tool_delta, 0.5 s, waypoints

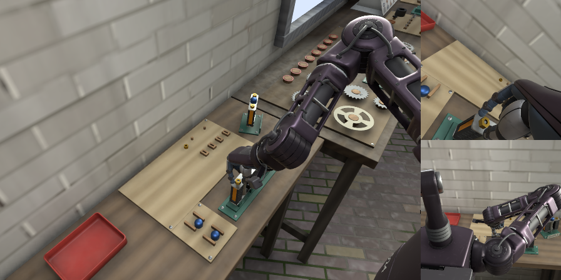R 71 563 436, 0 100 0, -68 0 73, 2, tips 3 28 105, 24 47 106, 6 38 59, -9 35 52, -18 34 47. Base. Camera 1536, 0 70 71, 100 -1 0

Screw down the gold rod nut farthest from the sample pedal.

R500500500500500500498t511509498i494490497m500500499r500500499l500500500 B500499500
